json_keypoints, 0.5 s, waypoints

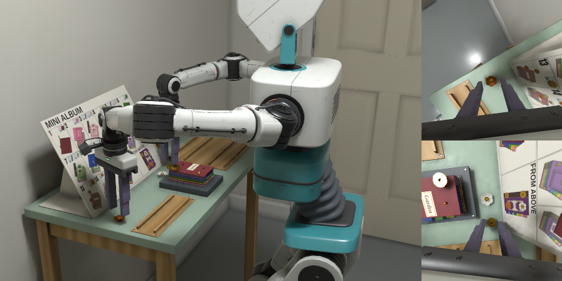R 470 -107 24, 1 0 -100, 94 -34 1, 33. L 465 264 29, 0 0 -100, 90 -44 1, 46. Base. Camera -188 1409 728, 30 -88 -36, -95 -32 0
{"right": {"points": [468.6, -106.9, 143.7, 444.4, -98.2, 23.4, 494.6, -116.3, 23.9]}, "left": {"points": [464.3, 264.4, 149.1, 494.3, 249.6, 29.3, 435.3, 278.4, 28.9]}, "base": [0.0, 0.0, 0.000]}

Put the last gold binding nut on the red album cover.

{"right": {"points": [468.6, -107.0, 123.7, 444.1, -98.1, 3.4, 494.9, -116.4, 3.9]}, "left": {"points": [464.5, 264.7, 150.2, 494.2, 250.0, 30.3, 435.1, 278.8, 30.1]}, "base": [-0.6, 0.0, 0.000]}
